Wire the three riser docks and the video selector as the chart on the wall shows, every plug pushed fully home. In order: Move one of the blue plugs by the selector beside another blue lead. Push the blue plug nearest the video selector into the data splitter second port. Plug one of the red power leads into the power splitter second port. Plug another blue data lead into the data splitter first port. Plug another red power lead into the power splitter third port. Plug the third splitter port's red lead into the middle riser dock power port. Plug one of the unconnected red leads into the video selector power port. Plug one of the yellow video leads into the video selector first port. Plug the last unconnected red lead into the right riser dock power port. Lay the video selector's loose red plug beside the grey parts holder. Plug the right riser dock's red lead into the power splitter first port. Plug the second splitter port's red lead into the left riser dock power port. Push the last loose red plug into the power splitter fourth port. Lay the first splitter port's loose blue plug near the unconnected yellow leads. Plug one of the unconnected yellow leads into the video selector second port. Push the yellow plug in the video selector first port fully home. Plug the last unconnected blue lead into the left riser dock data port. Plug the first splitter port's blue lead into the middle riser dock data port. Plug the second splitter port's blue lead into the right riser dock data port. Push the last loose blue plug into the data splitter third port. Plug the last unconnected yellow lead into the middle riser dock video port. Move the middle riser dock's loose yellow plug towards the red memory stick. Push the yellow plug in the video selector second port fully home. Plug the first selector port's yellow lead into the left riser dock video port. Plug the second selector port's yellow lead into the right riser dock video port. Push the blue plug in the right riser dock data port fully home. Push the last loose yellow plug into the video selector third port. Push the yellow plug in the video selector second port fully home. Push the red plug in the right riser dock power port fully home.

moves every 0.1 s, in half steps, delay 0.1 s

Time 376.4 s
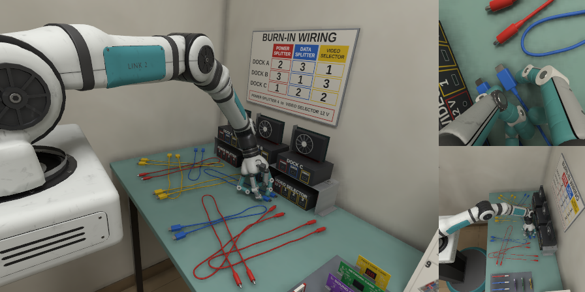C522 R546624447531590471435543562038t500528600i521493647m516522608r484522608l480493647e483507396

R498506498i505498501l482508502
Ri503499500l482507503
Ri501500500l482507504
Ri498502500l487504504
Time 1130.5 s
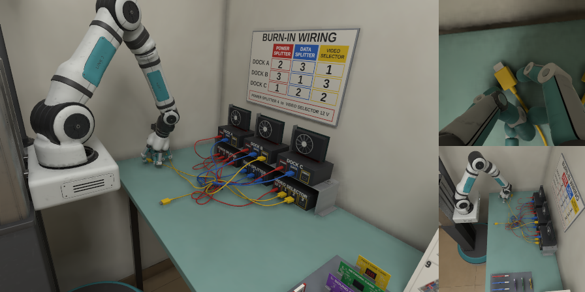C522 R429624513461591517583542464039t500528599i522493647m516522608r484522608l478493647e426481456

Ri483506492l517506492
Ri482506488l518506489
Ri482504488l518505488
Rl518503488
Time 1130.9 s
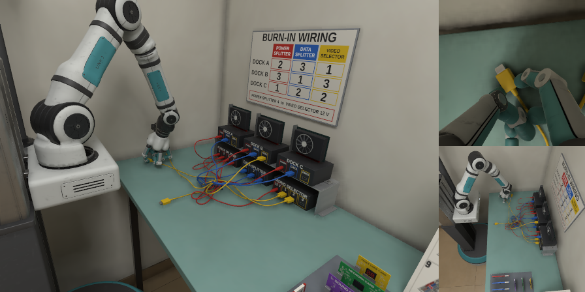C522 R429624513461591517583542464039t500528600i515498644m516522608r484522608l484498645e426481456

Ri482501490
Rl518500490
hold
Rl517501490
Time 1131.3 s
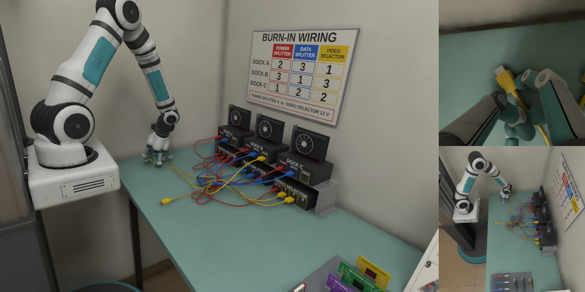C522 R429624513461591517583542464039t500528599i514498644m516522608r484522608l485497644e426481456

hold
hold
hold
hold
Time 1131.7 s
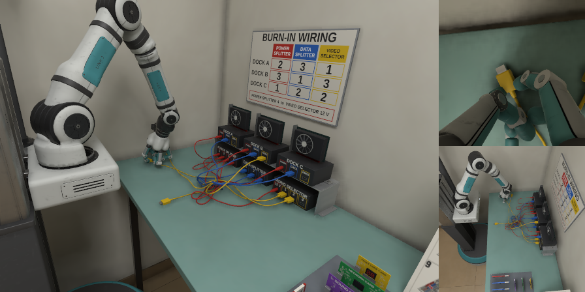C522 R429624513461591517583542464039t500528600i513499643m516522608r484522608l485496644e426481456

hold
hold
hold
hold
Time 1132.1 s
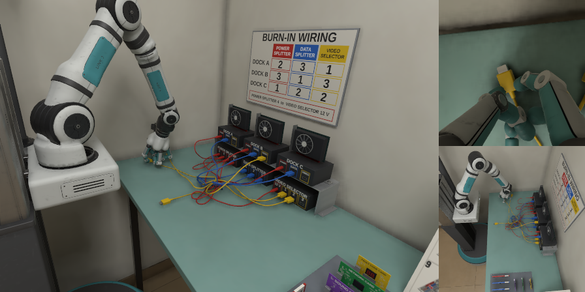C522 R429624513461591517583542464039t500528600i513500643m516522608r484522608l485495644e426481456

hold
R500496498
R500488498
R500478496
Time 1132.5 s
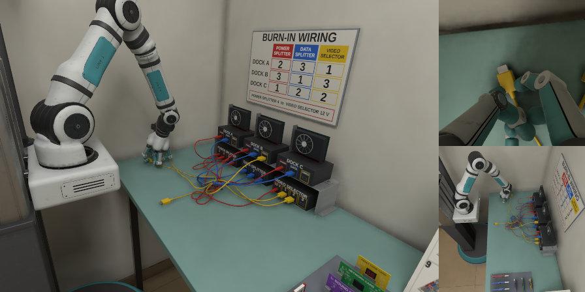C522 R429624513461591517583542464039t500528599i513500643m516522608r484522608l485495644e426480456

R500462496
R500454498
R500468498
hold
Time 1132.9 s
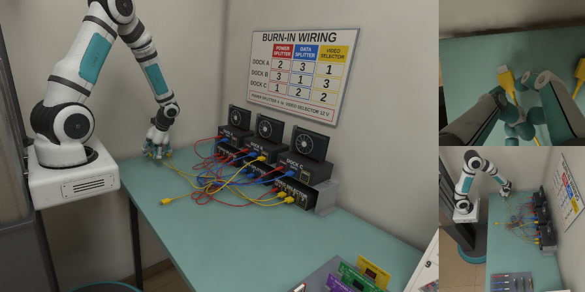C522 R429616512462591517583542464039t500528600i513501643m516522608r484522608l484495645e423477451

hold
hold
R502478480500490500500
R509454457500478500500
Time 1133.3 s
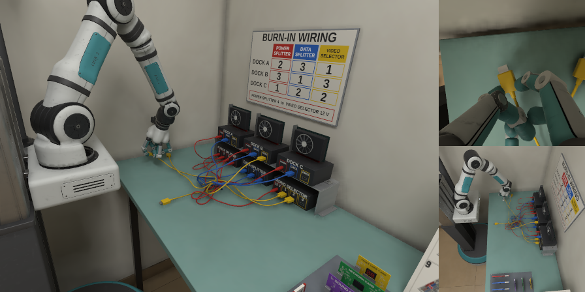C522 R430615511461591515584542466039t500528600i514501643m516522608r484522608l484495645e422476449

R515434437500468500500
R520424422500462500500
R527424412500458500500
R535430407498456500500
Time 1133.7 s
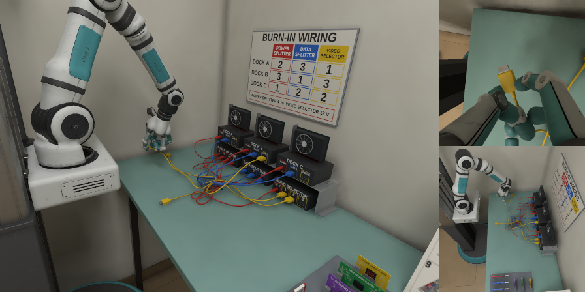C522 R434599495459591506590542490039t500528600i514501643m516522608r484522608l483495645e417469435

R539436405498456500500
R541440404498458500500
R544446402498456500500
R548452402498454500500
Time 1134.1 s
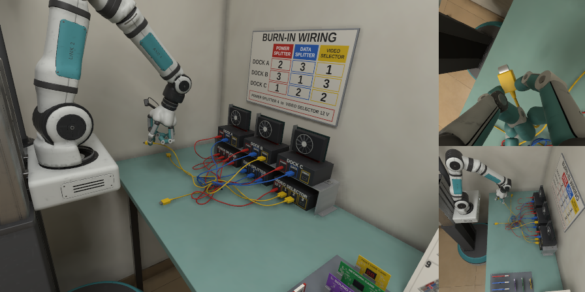C522 R443586474459591492589542520039t500528599i514501643m516522608r484522608l483495645e412466424

R554460399496454500500
R558466399496452500500
R560476401498450500500
R564484403498448500500
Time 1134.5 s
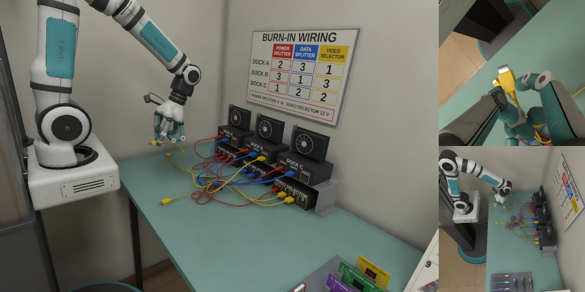C522 R455579452464591478576542549039t500528600i514501643m516522608r484522608l483495645e408465418

R569492404498446498500
R573498406498446498500
R575506408498446498500
R579514411498444498500
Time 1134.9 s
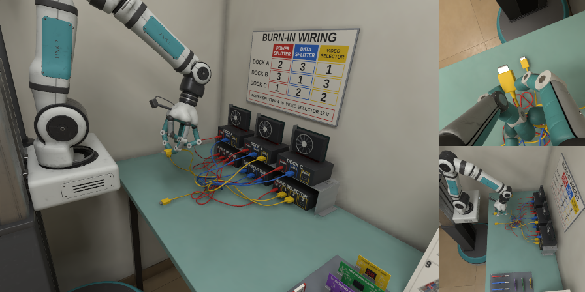C522 R471579431476591466552542575039t500528599i514501643m516522608r484522608l483495645e410465417

R582520417498442498500
R584526423498442498500
R586532427498442498500
R589538431498440498500
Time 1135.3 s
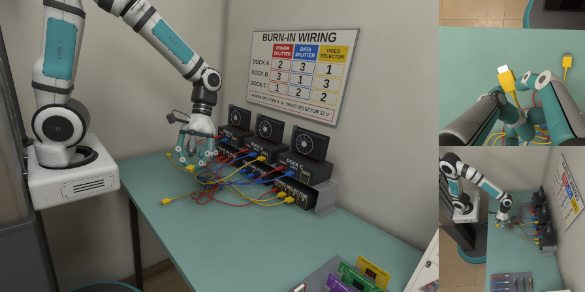C522 R489584414492591459516542589039t500528600i514501643m516522608r484522608l483495645e417466417

R587546437498440498500
R584552443500440498500
R580560449500440498500
R579566456500440496500
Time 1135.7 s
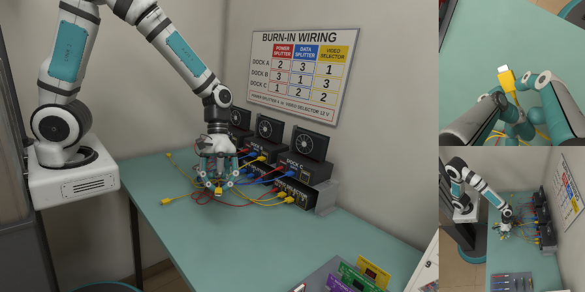C522 R508596401510591459476542588039t500528600i514501643m516522608r484522608l483495645e429469416

R577574462500440496500
R574580466500442498500
R564582473500450498500
R553578480502460498500
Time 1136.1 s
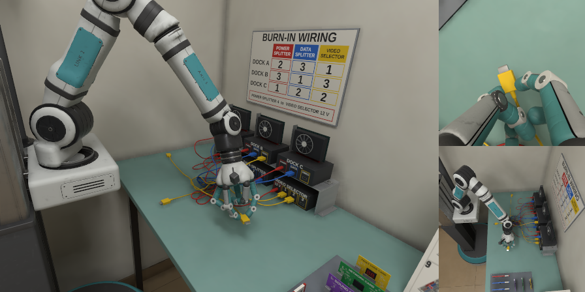C522 R525613394526591467443542571039t500528599i514501643m516522608r484522608l483495645e445477413

R535564487502472498500
R522544494500484498500
R510522499500492498500
hold
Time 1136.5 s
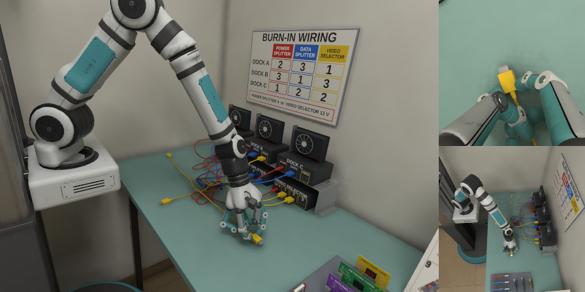C522 R531623392530591471434542562039t500528600i514501643m516522608r484522608l483495645e454483411

hold
hold
R498502498
R498504498
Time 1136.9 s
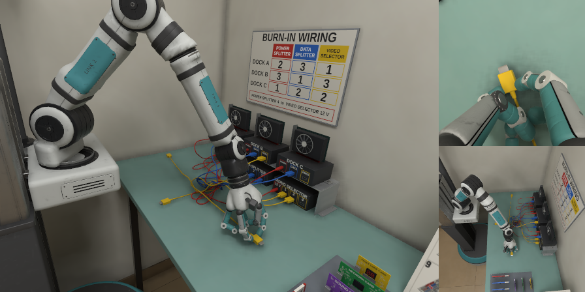C522 R530624392531591471434542562039t500528599i514501643m516522608r484522608l483495645e454483411

hold
hold
hold
Ri509497500l491497499
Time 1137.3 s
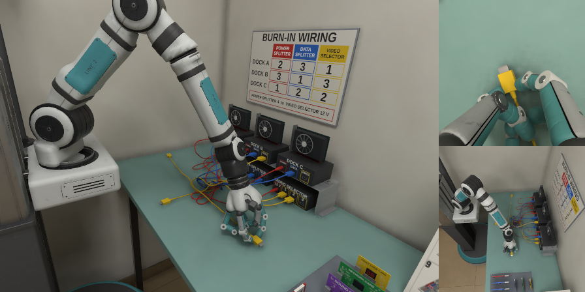C522 R530624392531591471434542562039t500528600i514501643m516522608r484522608l483495645e454483411

hold
Ri509497499l491497499
Ri509496499l495498501
Ri503496502l501500502
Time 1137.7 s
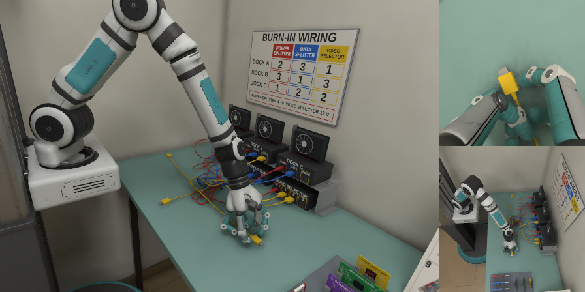C522 R530624392531591471434542562039t500528599i523497642m516522608r484522608l475492644e454483411

Ri499497504l503501502
Ri496498503l504501502
Ri497499502
Ri498499501
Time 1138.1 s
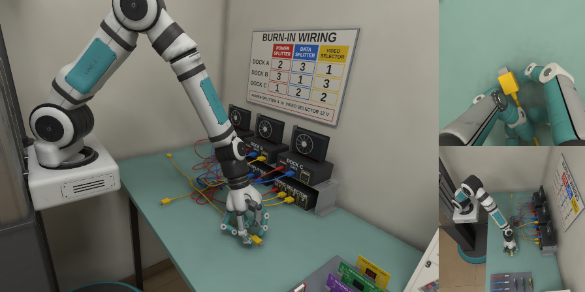C522 R530624392531591471434542562039t500528600i522494646m516522608r484522608l478493647e454483411

hold
hold
R504474502498496498500
R514450503498490494500
R533442505495474486500
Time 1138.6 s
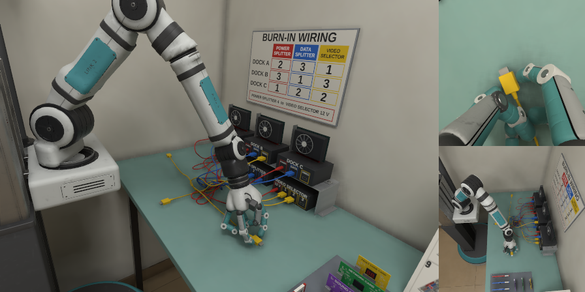C522 R532621392532590471433543560039t500528599i522493647m516522608r484522608l478493647e451480411

R547448508495460482500
R549464514499452484500
R546478518503450488500
R544488519505448490500
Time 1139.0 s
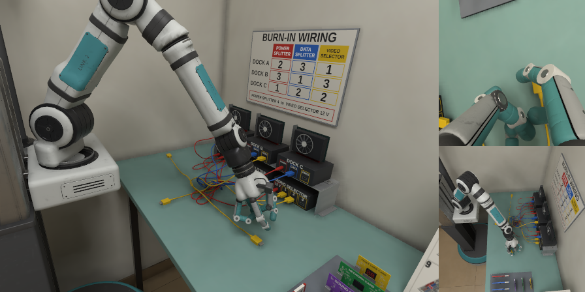C522 R542611395550585482423553537039t500528600i522493647m516522608r484522608l478493647e448478409

R542494519505448490500
R540498521505448490500
R542502525505448488500
R540504527507448487500
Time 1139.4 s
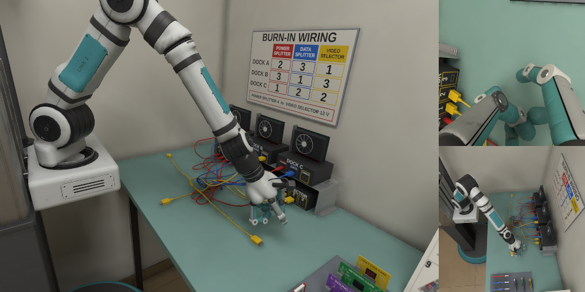C522 R552611401558581506418557507039t500528599i522493647m516522608r484522608l478493647e452482404

R538508529507448491500
R539514533509446493500
R537518537510448497500
R536520547506452502500
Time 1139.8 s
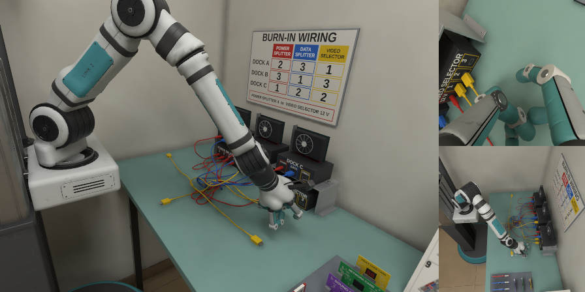C522 R561613409554577534425562479039t500528599i522493647m516522608r484522608l478493647e461490400

R534520553502458504500
R524516546500468506500
R515510535498480506500
R505502518500490504500
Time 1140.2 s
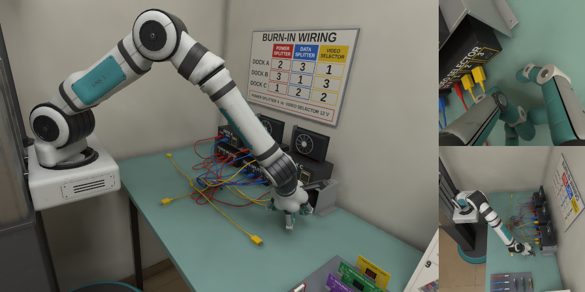C522 R567618419540578548431560459039t500528600i522493647m516522608r484522608l478493647e469499401

R500498506
hold
hold
hold
